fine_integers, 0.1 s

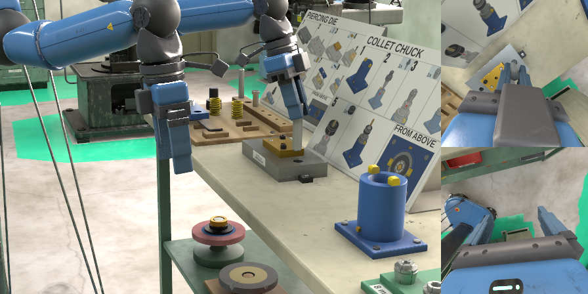R 574 -283 139, 13 -1 -99, 64 -76 9, 94. L 651 136 124, 32 -4 -95, -13 -99 0, 19. Base. Camera 1061 -1270 489, -37 88 -29, 92 38 0
57433,-28341,13906,28959,10641,1782,9400,65137,13558,12396,30731,-2036,5037,1931,0,0,0

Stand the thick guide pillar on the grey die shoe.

57398,-28347,13911,28959,10641,1790,9400,65493,12997,11283,30697,-2227,5036,37,2,-8,0
